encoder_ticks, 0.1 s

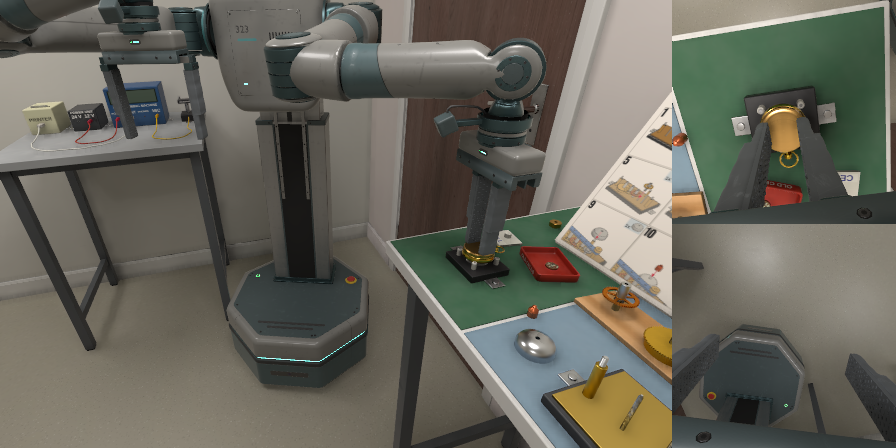R joints 94 30 -76 115 -81 102 -94, 510 -104 192, 0 0 -100, 0 -100 0, 128. L joints 84 -16 86 88 -84 -92 -140, 629 460 51, 0 0 -100, -93 -37 0, 27. Torso joints 690. Camera 1161 285 375, -87 -10 -49, -10 99 -2
3112,2391,1178,3360,1130,3214,984,128,3000,1865,3023,3049,1097,999,461,27,690

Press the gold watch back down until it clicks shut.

3112,2389,1177,3353,1130,3215,980,128,2986,1868,3031,3038,1106,1009,468,27,689
